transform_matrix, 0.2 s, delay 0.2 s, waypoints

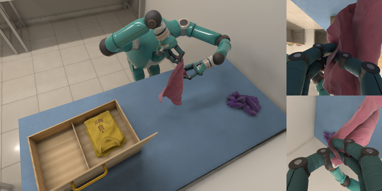R 521 -189 476, 44 46 -77, -77 -25 -59, 0, tips 0 -2 141, 12 4 144, -12 4 144. L 483 -80 267, -24 -86 -46, 96 -29 4, 0, tips 0 3 142, 12 -5 144, -12 -5 144. Base. Camera 946 -669 1030, -48 32 -82, 49 87 5
right matrix: 0.467 -0.767 0.440 0.521 -0.850 -0.252 0.462 -0.189 -0.243 -0.589 -0.770 0.476; gripper: 0.000; thumb: 0.000 -0.002 0.141; index: 0.012 0.004 0.144; middle: -0.012 0.004 0.144
left matrix: 0.168 0.956 -0.240 0.483 0.427 -0.290 -0.856 -0.080 -0.888 0.041 -0.457 0.267; gripper: 0.000; thumb: 0.000 0.003 0.142; index: 0.012 -0.005 0.144; middle: -0.012 -0.005 0.144
base: 0.000 0.000 0.000

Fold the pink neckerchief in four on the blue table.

right matrix: 0.384 -0.812 0.440 0.515 -0.890 -0.198 0.410 -0.194 -0.246 -0.549 -0.799 0.468; thumb: 0.000 0.016 0.129; index: 0.012 -0.012 0.136; middle: -0.012 -0.010 0.136
left matrix: 0.203 0.969 -0.142 0.485 0.575 -0.236 -0.784 -0.047 -0.793 0.078 -0.605 0.282; thumb: 0.000 -0.015 0.130; index: 0.012 0.010 0.136; middle: -0.012 0.012 0.135
